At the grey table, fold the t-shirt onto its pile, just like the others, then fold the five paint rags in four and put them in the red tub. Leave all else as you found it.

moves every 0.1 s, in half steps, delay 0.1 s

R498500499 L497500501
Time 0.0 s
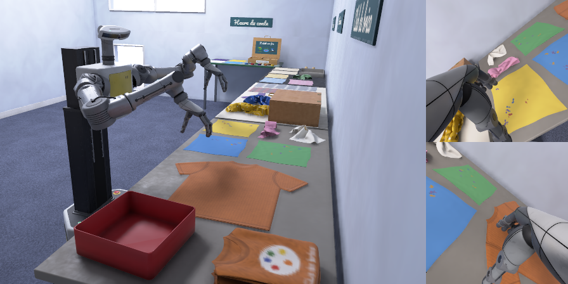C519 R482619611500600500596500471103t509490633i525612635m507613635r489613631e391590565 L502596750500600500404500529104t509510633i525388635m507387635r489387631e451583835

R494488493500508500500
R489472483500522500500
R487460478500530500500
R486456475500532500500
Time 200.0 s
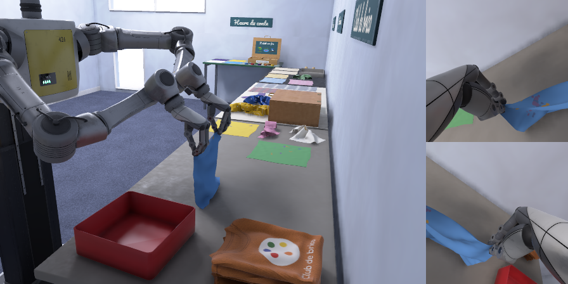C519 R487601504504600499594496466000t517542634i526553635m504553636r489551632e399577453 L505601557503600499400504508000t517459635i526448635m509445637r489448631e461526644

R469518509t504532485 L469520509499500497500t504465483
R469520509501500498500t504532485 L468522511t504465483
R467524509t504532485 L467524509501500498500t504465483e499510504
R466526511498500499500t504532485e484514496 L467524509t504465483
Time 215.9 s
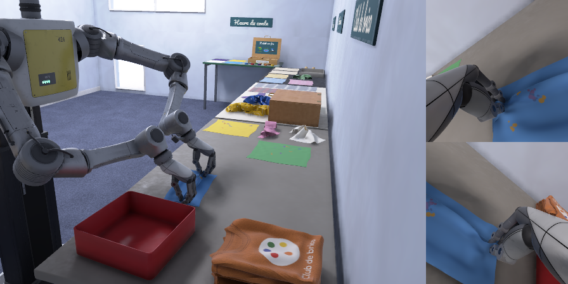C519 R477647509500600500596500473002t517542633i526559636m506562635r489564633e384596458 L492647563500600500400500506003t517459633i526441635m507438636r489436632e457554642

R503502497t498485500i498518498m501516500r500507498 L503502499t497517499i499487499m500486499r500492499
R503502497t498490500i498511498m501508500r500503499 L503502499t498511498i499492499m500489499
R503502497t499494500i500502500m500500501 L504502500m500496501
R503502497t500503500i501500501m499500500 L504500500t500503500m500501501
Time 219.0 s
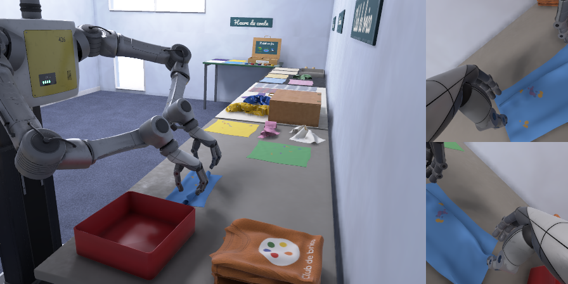C519 R482636510500600500600500498041t514522634i525580635m506579635r489580631e389586451 L492636563500600500405500532042t514479634i525420636m506421635r489420631e457544649

R502476505500472500500 L481476499500530500500
R502476505500474500500 L481476499499530502500
R502476505502474501500 L480476501499530502500e498460516
R502476505502472501500 L480476501500530500500
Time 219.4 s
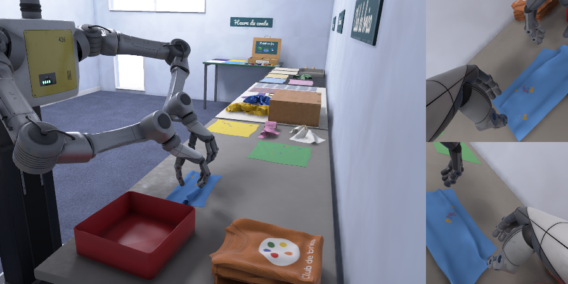C519 R483631511500600500599500516041t514522634i525580635m506579635r489580631e391582448 L489631563500600500414500550042t514479634i525420636m506421635r489420631e456539652

R503476503501472498500e516458480 L481476499500530500500
R502476505501472498500 L481476499499528502500
R500474504502472501500 L481476499499528502500
R500478504502476501500 L483478500500528500500
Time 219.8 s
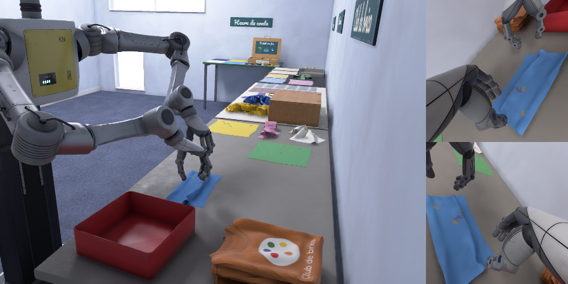C519 R484625512500600500592500539041t514522634i525580635m506579635r489580631e394572443 L485625563500600500428500570042t514479634i525420636m506421635r489420631e455531656

R501486503502486501500 L489488500
hold
L498500499499500502500
R497502497500500500500
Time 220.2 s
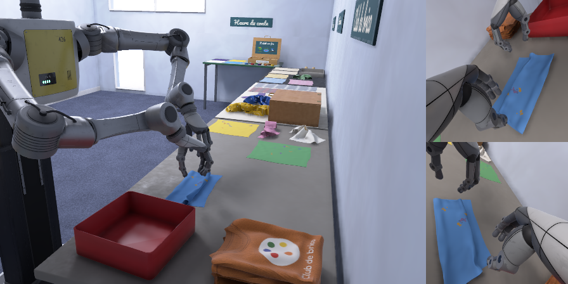C519 R484623513500600501590500544041t514522634i525580635m506579635r489580631e395569442 L484623563500600500434500575042t514479634i525420636m506421635r489420631e455528657

hold
R494504500500502500500t500501500i500499500m500499500r500498500 L496504500500498500500t501497500i500502500m500501501r500502500
R481512499500514500500t501504500i500496500m500496500r500495500 L494512504501488498500t501494500i500505500m500504500r500505500
R468518499499526497500r500495500 L491518507499480497500t501494500i500505500m500505500r500505500
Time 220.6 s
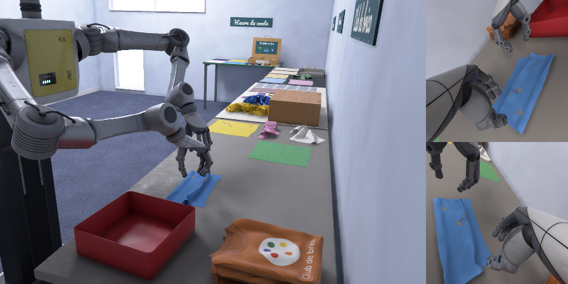C519 R483624512500600500591500541038t514523634i525578635m506578635r489578631e394571442 L483624563500600500431500572037t514476634i524422636m506422636r489422631e455530658

R464522499499532497500i500496500m500496500r500495500 L488522508499476497500t501495500i500505500m500505500r500505500
R464522499501534498500t500503500i500496500m500496500 L486522510498474499500t500498500i500501500m500501500
R464524499501534498500i500496500r500498500 L486522508499474497500t501490498i500506499m500503499r500502500e500526494
R464524499499532497500t500503500 L488524508501474498500t500499500i500502500m500502500
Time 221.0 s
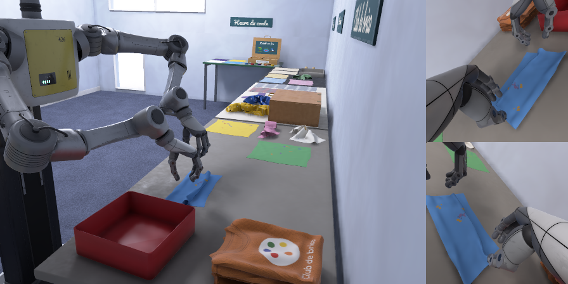C519 R476628512501600501598499520030t515527634i525574635m506573635r489573631e389579443 L481628565501600499420501560029t515471634i524426635m506426635r489427631e453535659

R464524499499532497500t500503500 L488524508501474498500t500495499i500503500m500502500
R462522498501532498500t501513497i499493498m500496499 L488524508499474497500t499504500i500499500
R462522498500532500500t500501500i500500501m500499500 L488522508499474497500
R464524499498532499500t500505499i500497500m500498500e485532522 L488522508501476498500
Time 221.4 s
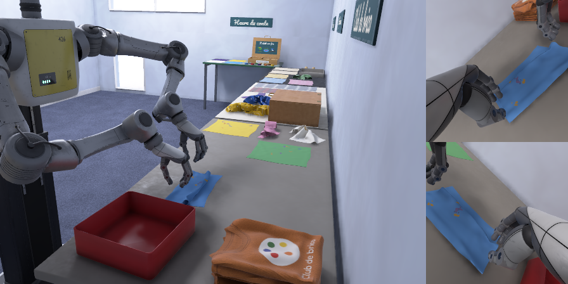C519 R468633512503600501600497493017t516535633i524568634m506570634r489573631e381590447 L479633567502600499409503541025t515469634i524429635m506428635r489427631e453544658

R464524499498534499500t499494502i501503501m500502501e485530522 L488522508501476498500
R467524498498530499500i500502500 L489522507501478498500
R479524499498518499500 L492524503500486500500
R492526499 L496524500
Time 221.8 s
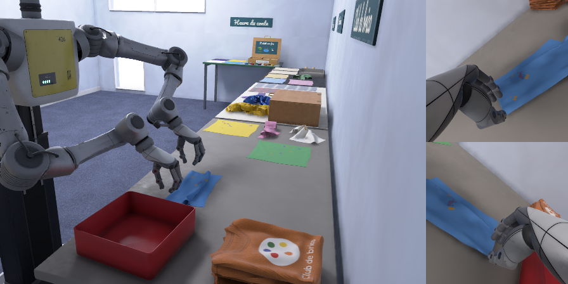C519 R462637511504600499596496474025t515530634i525571635m506572635r489573631e378596451 L478637569503600499404503528026t515471634i525428635m506428635r489427631e452548656

R498526499 L496524499
R500524500 L498524499e502510488
R497524501 L498524499e502510490
R496524500 L498522499e500510494
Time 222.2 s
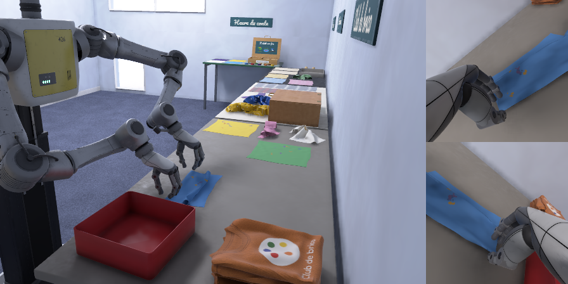C519 R462642511504600499596496473026t515530634i525572635m506572635r489573631e376598452 L478642569503600499404503527026t515471634i525428635m506428635r489427631e452552655

R496518499 L498516499e500508496
R499512497 L498512499e501502496
R498508499 L498508499
R498508499 L498508499
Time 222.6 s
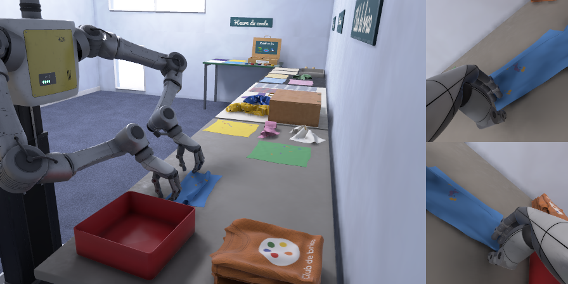C519 R462646511503600499596496473026t515530634i525572635m506572635r489573631e375599453 L478646569503600499404503527026t515471634i525428635m506428635r489427631e452554654

R498508499 L498508499
R498508499 L498508499
R498508499 L498508499
R498508499 L498508499
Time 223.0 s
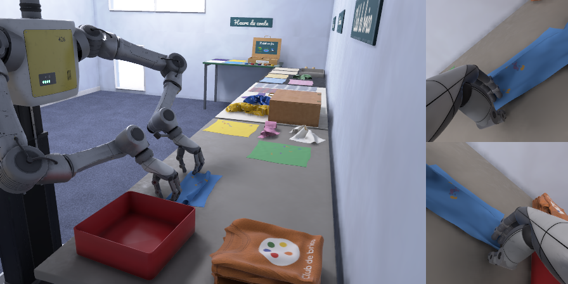C519 R462647511504600499596496473026t515530634i525572635m506572635r489573631e375600454 L478647569503600499404503527026t515471634i525428635m506428635r489427631e452555654

hold
Lt500500501
hold
Li501500501m501500501
hold
Rt500503500i500498500m500498500r500498500 Lt500498500i500501500m500501500r500502500
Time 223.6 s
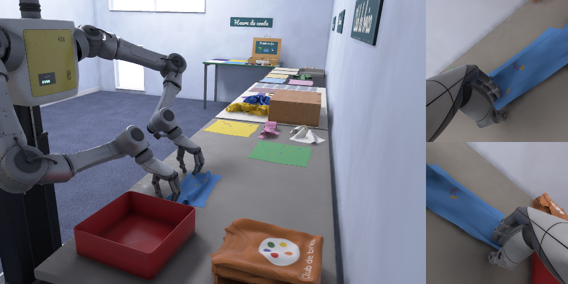C519 R462647512504600499596496473025t515530634i525572635m506572635r489573631e375600454 L478647569503600499404503527025t515470634i525429636m507429635r489427631e452555654

R501506498t501506500i500495500m500495500r500495500 L500506500t501494500i500504500m500504500r500505500
R503508497r500495500 L503506499i500506500m500505500r500505500
R505508498t501506500i500495500m500495500r500495500 L505506498t501494500i500506500m500505500r500505500
R505508498t501506500i500495500m500495500r500495500 L505506498t501494500i500506500m500505500r500505500
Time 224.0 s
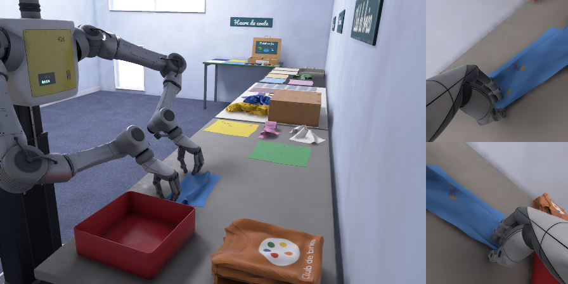C519 R463647511503600499596497473017t516533635i525566635m506567635r489567631e375599454 L478647568503600499404503527015t516466635i525434636m507434635r489433631e452555653

R506508496t501507500i500495500m500495500r500495500 L505506498t501494500i500506500m500505500r500505500
R506508496t501507499i500495500m500495500r500494500 L505508498t501494499i500506499m500505500r500505500
R505508498t501508499i500495500m500495500r500494500 L505506498t501494499i500507499m500505500r500505500
R503508497t501507499i500495500m500495500r500494500 L504506500t501494500m500505500r500505500
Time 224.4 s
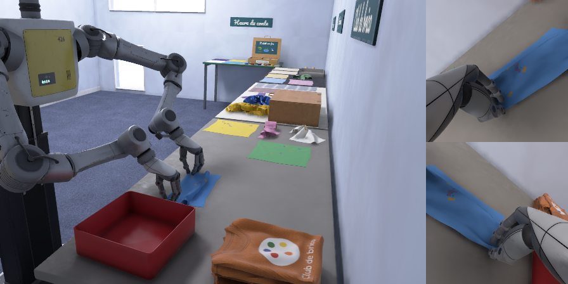C519 R464647511503600499596496473004t517539635i525559635m506560635r489560632e376599454 L480647568503600499404503527003t517461634i525442635m507440635r489440632e452555653

R503506497t501505500i500495500m500495500r500494500 L504506500i500505500m500505500r500505500
R503508497t501506500i500495500m500495500r500494500 L503506499t501494500i500504500m500505500r500505500
Rt501507499i500494499m500495500 Lt501492499i500505499m500505500r500506500
Rt501505499i500496499m500497500 Lt501492499i499502499m500503500
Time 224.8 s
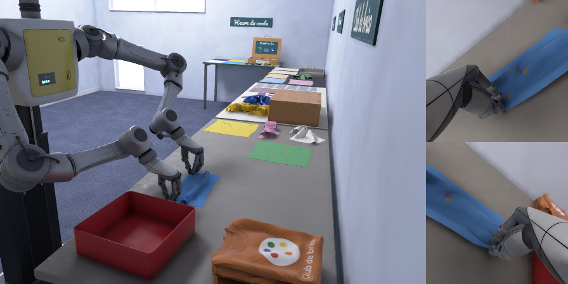C519 R465647511504600499596496473000t517540636i525555636m506556636r489553632e376599454 L481647568503600499404503527000t517458636i526447635m507445636r489446632e452555653

Rt502519494i498491497m500495498 Lt502482494i497507497m499504498
Rt504531487i496485493m500492495 Lt504470487i496514494m499508495
Rt505539482i494481491m499489494r500499500 Lt505464482i495519491m499510494
Rt505538482 Lt504466483
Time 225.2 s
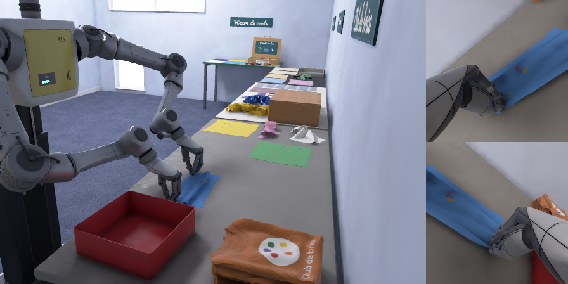C519 R465647511504600499596496473000t517542635i527553635m507555636r489552632e376599454 L481647568503600499404503527000t518451634i529447635m506449634r489449632e452555653

Rt505537483i493483492 Lt503471485i491517492m499506497
Rt505536483 Lt503472485i492520491
Rt505535483i493481491 Lt503472485
Rt504535483 Lt503473485
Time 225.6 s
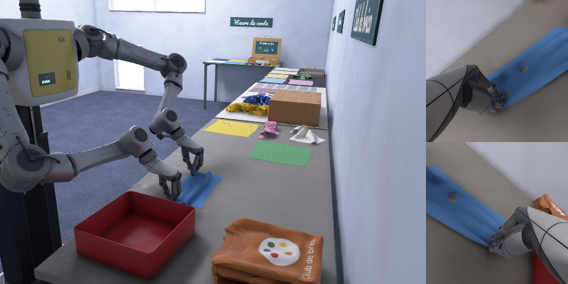C519 R465647511504600499596496473000t518545635i526556636m506554635r489551632e376599454 L481647568503600499404503527000t519447633i528445636m506452632r489449632e452555653

Rt504534483 Lt503473486
Rt504534483 Lt503473486
R496506499t504531485i494482492m500492496r500502500 Lt502477488i492517493m500500499r500498500
R496504499t501512494i497496498m501504499r500508500 L498502499t499495496i496505497m501489502r500488501
R498502499t497487499i499516501m501519501r500520502 L498500499t497515501i497486500m501477504r500478501
